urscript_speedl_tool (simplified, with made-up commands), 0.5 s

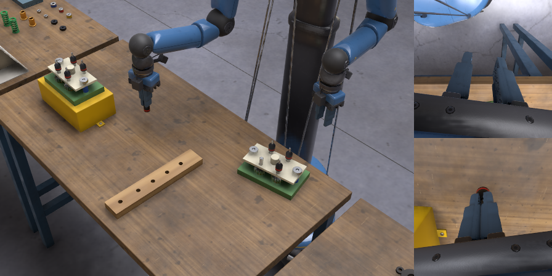R -205 1133 1394, -1 100 0, 84 1 -54, 5. L 375 1118 1291, 0 100 0, 53 0 -85, 30. Base. Camera 1215, 0 68 73, 100 0 0

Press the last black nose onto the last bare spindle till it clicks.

right: speedl(in_tool([-0.014, 0.233, -0.031, 0.00, 0.00, 0.00]), a=5)
right: rq_move(255)
left: speedl(in_tool([0.000, 0.000, 0.000, 0.00, 0.00, 0.00]), a=5)
left: rq_move(173)
set_base([0.000, 0.000, 0.000])
